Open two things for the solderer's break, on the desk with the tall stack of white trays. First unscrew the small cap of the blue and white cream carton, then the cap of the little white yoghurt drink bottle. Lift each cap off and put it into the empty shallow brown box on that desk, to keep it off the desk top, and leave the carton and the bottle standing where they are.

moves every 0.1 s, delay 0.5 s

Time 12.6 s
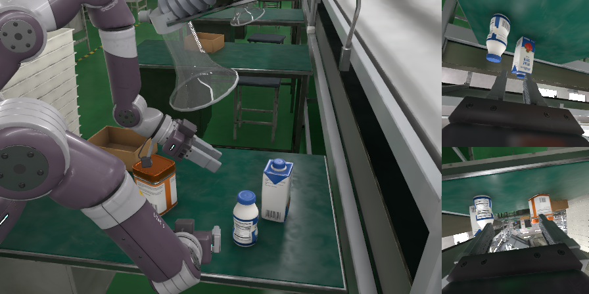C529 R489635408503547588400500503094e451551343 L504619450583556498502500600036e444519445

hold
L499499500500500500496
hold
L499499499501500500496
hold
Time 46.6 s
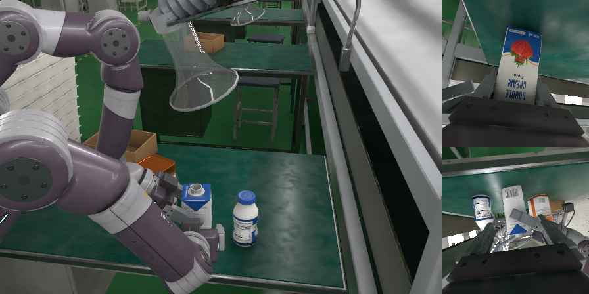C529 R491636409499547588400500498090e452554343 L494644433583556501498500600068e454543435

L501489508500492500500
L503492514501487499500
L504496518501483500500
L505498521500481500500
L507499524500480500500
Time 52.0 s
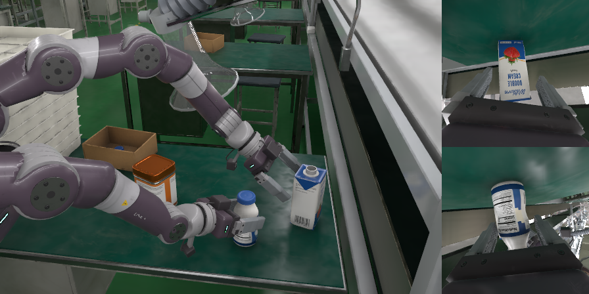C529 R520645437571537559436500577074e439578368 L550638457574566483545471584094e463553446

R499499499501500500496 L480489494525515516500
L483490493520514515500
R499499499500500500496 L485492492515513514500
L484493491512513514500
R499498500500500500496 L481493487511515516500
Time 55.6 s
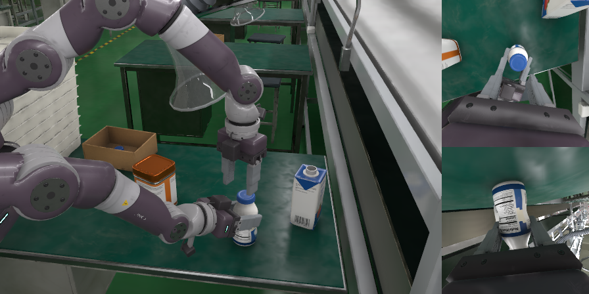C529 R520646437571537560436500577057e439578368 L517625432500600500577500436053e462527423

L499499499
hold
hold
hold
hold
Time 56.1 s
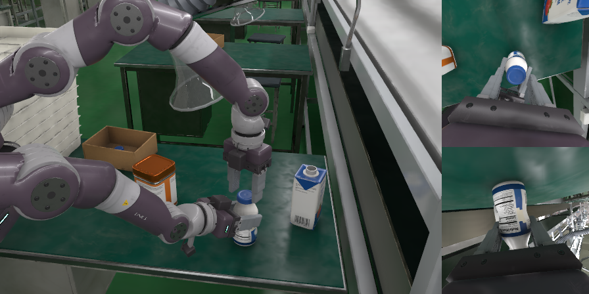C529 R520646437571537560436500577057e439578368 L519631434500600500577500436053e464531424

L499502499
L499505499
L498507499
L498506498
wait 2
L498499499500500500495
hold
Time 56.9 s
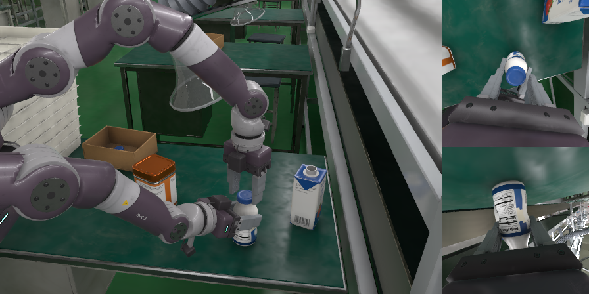C529 R520646437571537560436500577057e439578368 L519632434500600500577500436053e465532424

L499498500500500500495
L499498500500500499495
L499499499500500499495
L498499499500500500495
hold
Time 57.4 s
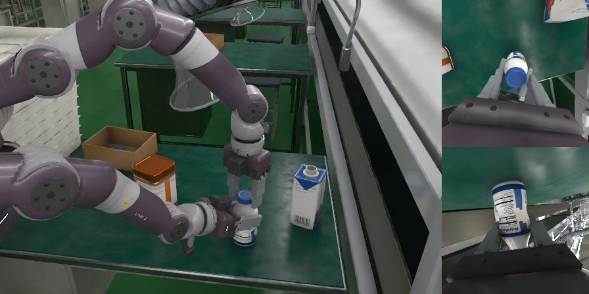C529 R520646437571537560436499577057e439578368 L519634433500600500577500436052e465533424

hold
L499499499500499500495
L499499499500492500500
L499499499500483500500
L498499499501472500500
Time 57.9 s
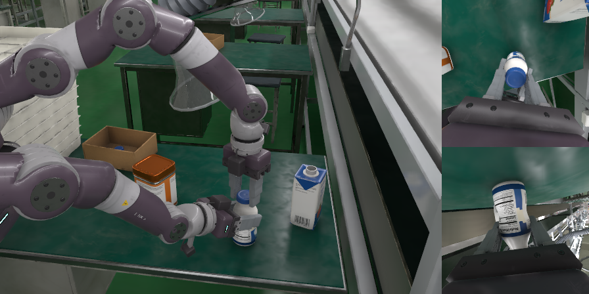C529 R520646437571537560436500577057e439578368 L519634433500600500577500436042e465533424

L498499499501462500500
L498499500500454500500
L498499500500449500500
L498499500501447501500
L498499500501447501500
L497499499501447501500
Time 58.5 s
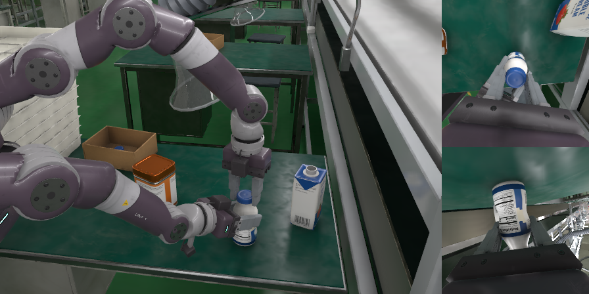C529 R520646437571537560436500576057e439578368 L519634433501600500595499470042e465533424

L497499499500447500500
L497499499500447501500
L497499499500447501500
L497499499500447501500
L496499499500447501500
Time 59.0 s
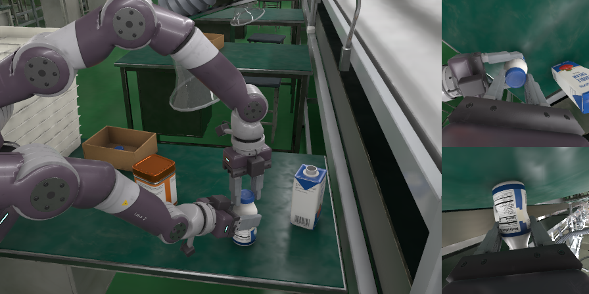C529 R520646437571537560436500576057e439578368 L519634433501600500579499561042e465533424

L496499499500447501500
L496499498500447502500
L496500498500447502500
L496500498500447501500
L496500498500447501500
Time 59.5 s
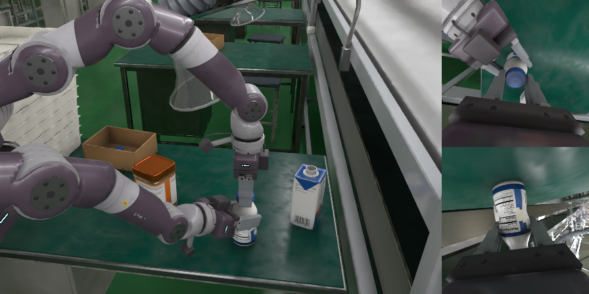C529 R520646437571537560436499577057e439578368 L519633434502600500494500600042e465532424

L497500498499448501500
L497500498499447501500
L497500497500447501500
L497500497500447501500
L498500497499447501500
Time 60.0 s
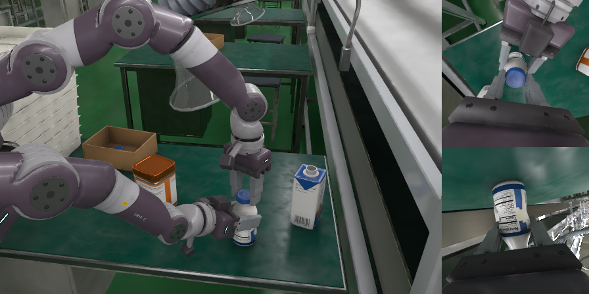C529 R520645436571537560436499577057e439578368 L519633434502600501414501550042e465532424

L498499498499447501500
L498499498500447501500
L498498498500447501500
L498498498500449501500
L499497498500460500500
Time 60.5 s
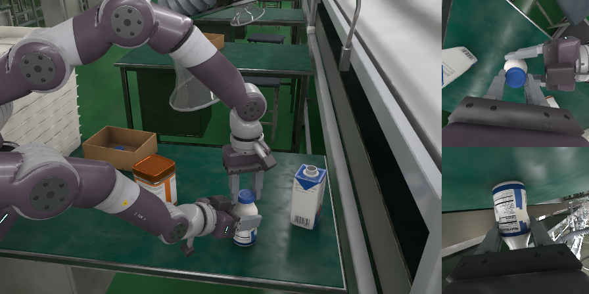C529 R520646436571538560436498577057e440578368 L519633434502600501406502466042e465532424

L499497498500474500500
L499497499500487500500
L499498499
L499498499500499499500
hold
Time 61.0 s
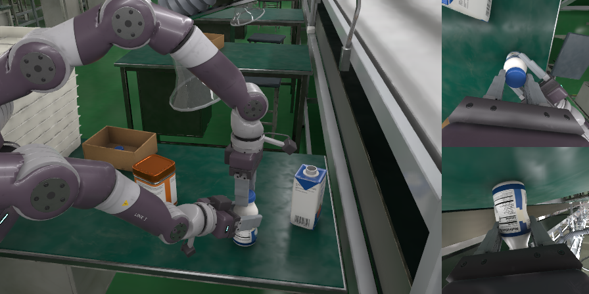C529 R521646436571537560436499577057e439578368 L519633433500600500473500404042e465532424

hold
L499492498
L498484499
L494474502500499499500
R498498498500500499527 L488468507500498499500
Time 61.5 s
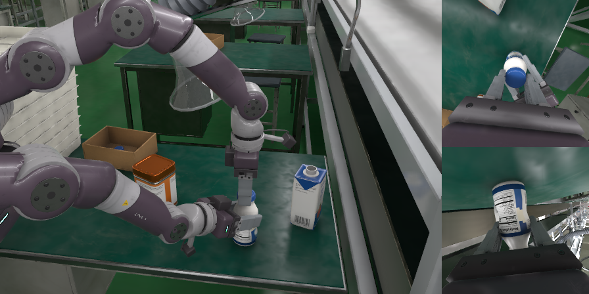C529 R520646437571537560436499577057e439578368 L519632434500600500491500400042e464532424

L473473515499496499500
L459484521499493499500
R499499500 L452491525499491499500
R498499499 L452493526499490500500
R494497494 L453495526500489500500
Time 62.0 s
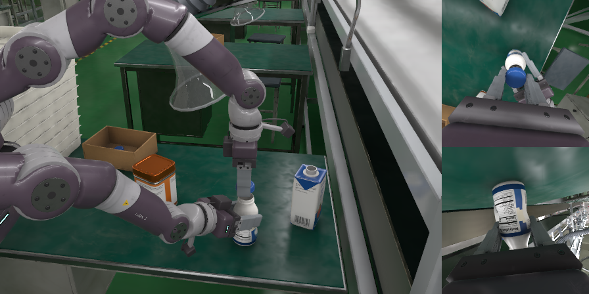C529 R520646437571537560436500577066e439578368 L517623435502600500492500400042e460525424

R488495489 L453496528500488499500
R480493483 L454496529501487498500
R474491479 L455496531501485498500
R471490477 L457497534501484497500
R472491477 L459499536502484497500
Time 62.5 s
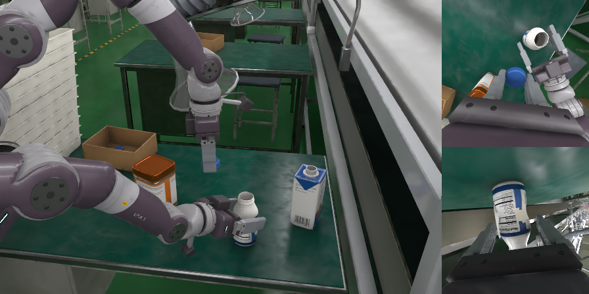C529 R520645436571537560436500577084e439577368 L494618448505600499508498400042e445511431

R478493482 L460502537503483497500
R485495487 L461504538503483497500
R492497493 L463505540503483497500
R497498497 L464507541503483498500
L466511542503484498500
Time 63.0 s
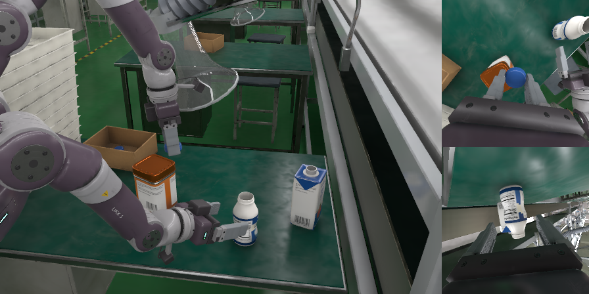C529 R508641427571537560436500577084e437565367 L473617464510599500532497405042e434505438

L467514542503484498500
L469517543503485499500
L470519542503487499500
L473522542503488499500
L476525543503489498500
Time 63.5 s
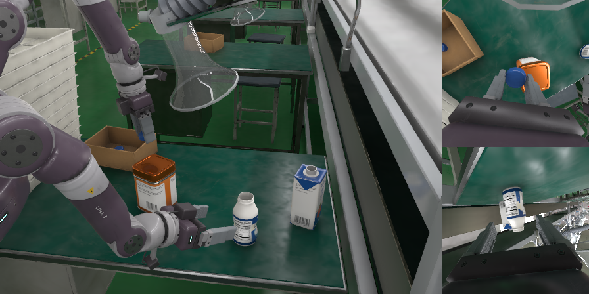C529 R503640422571537560436500577084e436558365 L454620485514599508559498419042e423505448

L480528543503491498500
L482530542504492498500
R499499499 L486532542505493498500
L490534540505494498500
L493535533504496498500
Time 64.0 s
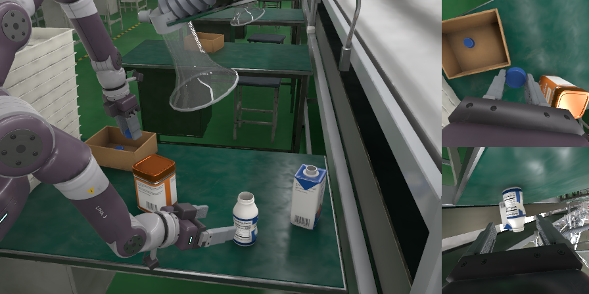C529 R503640422571537560436500577084e436559365 L440630508514598515577498436042e417514463

L495534524503498499500
L496527513
L498519505500499500500
L499509500
hold
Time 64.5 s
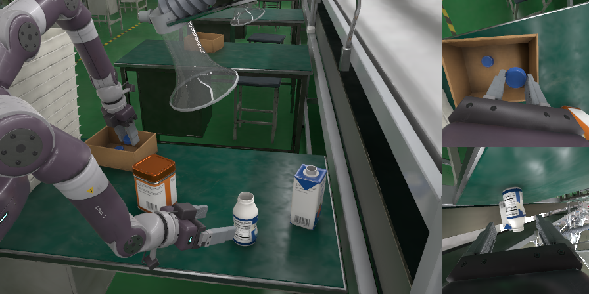C529 R503640422571537560436500577084e436558365 L432649531516596523584499446042e413536480

hold
hold
L499500499
L499502499
L499504499
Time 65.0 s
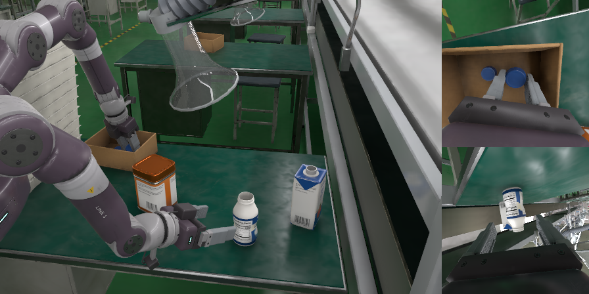C529 R503640422571537560436500577084e436558365 L431657535516596523585499447042e412544484

L499505499
L499504499
L499504499
L499505499
L499505499
L499499499
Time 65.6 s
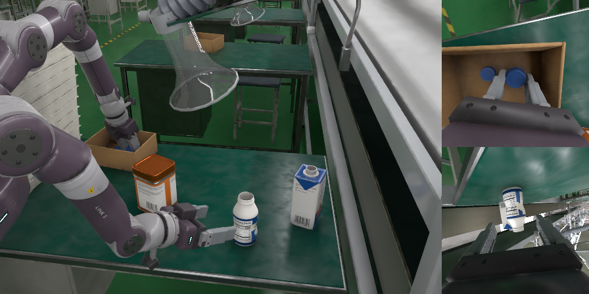C529 R503640422571537560436500577084e436558365 L431659535516596523585499447042e413546485

hold
hold
hold
hold
hold
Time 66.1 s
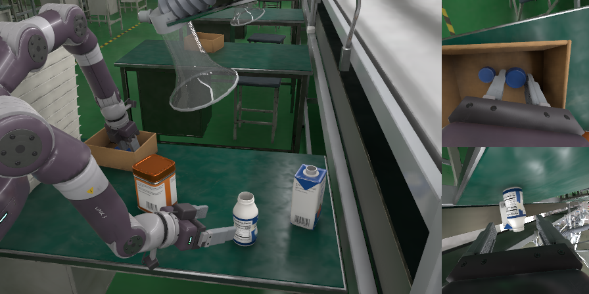C529 R503640422571537560436500577084e436558365 L431661535516596524585499447042e413547485

L500498499
L500497499500500500510
hold
L499498499
hold
hold
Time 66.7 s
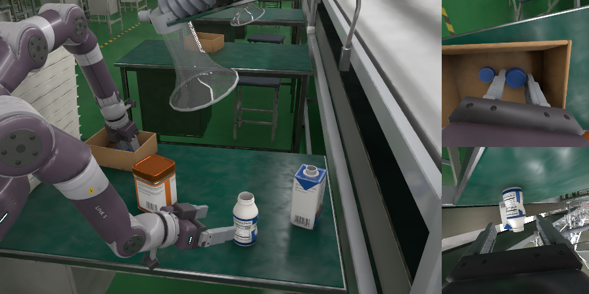C529 R503640422571537560436500577084e436558365 L431661535516596523585499447042e413547485

hold
L499491500501500499500
L499482500
L498469497
L496459493
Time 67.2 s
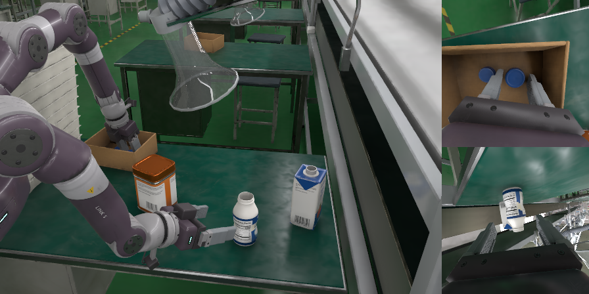C529 R503640422571537560436500577084e436558365 L431660535516596523585499447052e413547485

L495454491
L494456491499501500528
L494465493
L495477496
L497489497
hold
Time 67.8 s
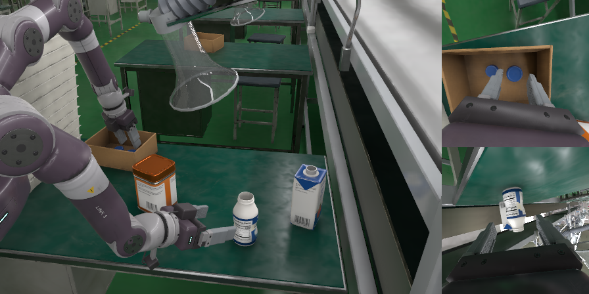C529 R503640422571537560436500577084e436558365 L431646534516596525585499447052e411532479

hold
hold
hold
hold
hold
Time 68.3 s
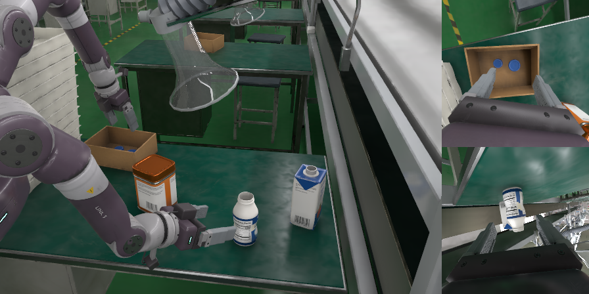C529 R503640422571537560436500577084e436558365 L429633531517596524585498447080e409524475

hold
hold
hold
hold
hold
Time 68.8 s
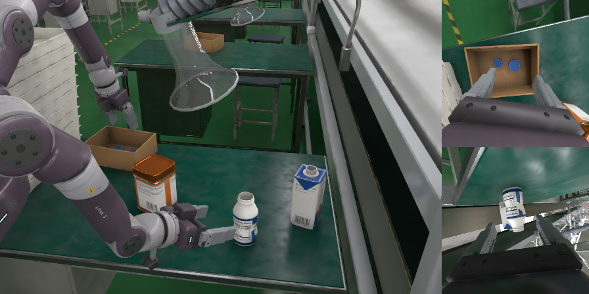C529 R503640422571537560436500577084e436558365 L429633531517596523585498447080e409524475

hold
hold
hold
hold
hold
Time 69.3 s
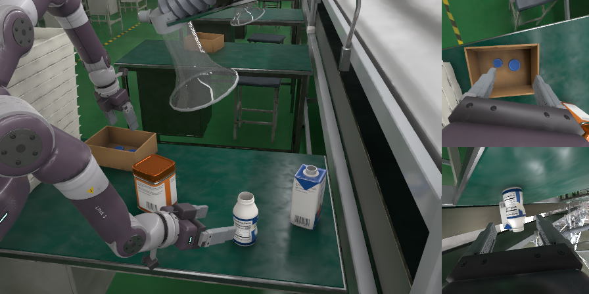C529 R503640422571537560436500577084e436558365 L429633531517596523585498447080e409524475

done
